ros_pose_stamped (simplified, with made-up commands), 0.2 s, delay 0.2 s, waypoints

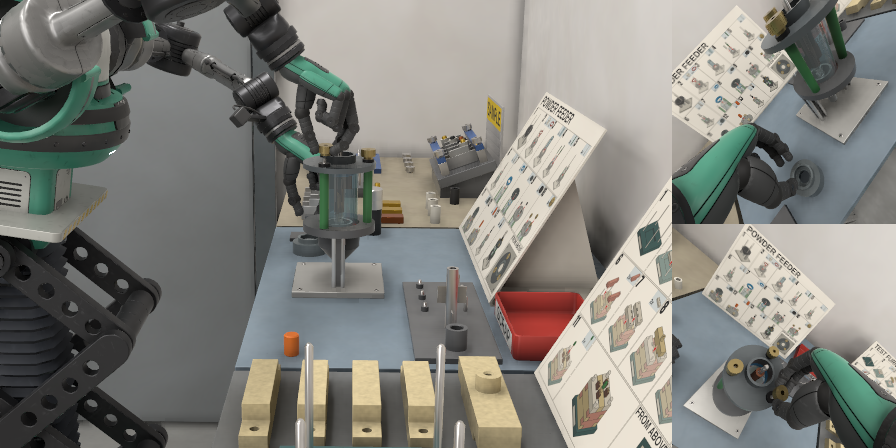R 436 -20 227, -1 1 -100, 100 3 -1, 13, tips 14 33 124, 23 61 125, 6 61 125, -10 43 56, -22 41 51. L 407 186 77, 1 0 -100, -93 36 -1, 23, tips 15 -28 124, 24 -66 126, 6 -66 125, -10 -40 66, -22 -39 60. Base. Camera 455 -1383 475, 0 97 -26, 100 0 1
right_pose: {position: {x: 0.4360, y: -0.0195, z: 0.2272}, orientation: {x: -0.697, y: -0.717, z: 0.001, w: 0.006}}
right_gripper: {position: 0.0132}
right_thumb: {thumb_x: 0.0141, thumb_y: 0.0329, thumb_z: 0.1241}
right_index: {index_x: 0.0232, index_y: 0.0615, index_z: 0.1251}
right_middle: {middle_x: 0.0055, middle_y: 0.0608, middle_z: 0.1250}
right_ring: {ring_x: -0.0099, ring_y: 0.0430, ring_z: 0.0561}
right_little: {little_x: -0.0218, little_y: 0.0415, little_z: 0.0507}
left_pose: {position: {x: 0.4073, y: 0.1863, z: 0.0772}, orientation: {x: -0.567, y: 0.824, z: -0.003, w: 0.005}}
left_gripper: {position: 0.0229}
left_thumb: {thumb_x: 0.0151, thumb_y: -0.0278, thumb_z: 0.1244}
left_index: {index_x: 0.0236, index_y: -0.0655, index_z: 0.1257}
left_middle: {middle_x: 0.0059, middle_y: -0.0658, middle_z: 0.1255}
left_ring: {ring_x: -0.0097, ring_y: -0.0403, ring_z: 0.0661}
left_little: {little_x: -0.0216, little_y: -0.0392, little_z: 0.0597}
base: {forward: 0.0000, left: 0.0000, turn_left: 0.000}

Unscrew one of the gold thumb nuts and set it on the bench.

right_pose: {position: {x: 0.4358, y: -0.0216, z: 0.2468}, orientation: {x: -0.699, y: -0.715, z: 0.004, w: 0.006}}
right_gripper: {position: 0.0002}
right_thumb: {thumb_x: 0.0151, thumb_y: 0.0517, thumb_z: 0.1172}
right_index: {index_x: 0.0218, index_y: 0.0523, index_z: 0.1221}
right_middle: {middle_x: 0.0054, middle_y: 0.0518, middle_z: 0.1212}
right_ring: {ring_x: -0.0100, ring_y: 0.0432, ring_z: 0.0560}
right_little: {little_x: -0.0214, little_y: 0.0415, little_z: 0.0506}
left_pose: {position: {x: 0.4144, y: 0.1823, z: 0.0998}, orientation: {x: -0.603, y: 0.798, z: -0.003, w: 0.005}}
left_gripper: {position: 0.0231}
left_thumb: {thumb_x: 0.0152, thumb_y: -0.0274, thumb_z: 0.1245}
left_index: {index_x: 0.0235, index_y: -0.0654, index_z: 0.1257}
left_middle: {middle_x: 0.0059, middle_y: -0.0659, middle_z: 0.1255}
left_ring: {ring_x: -0.0097, ring_y: -0.0396, ring_z: 0.0654}
left_little: {little_x: -0.0213, little_y: -0.0385, little_z: 0.0589}
base: {forward: -0.0001, left: 0.0002, turn_left: 0.000}
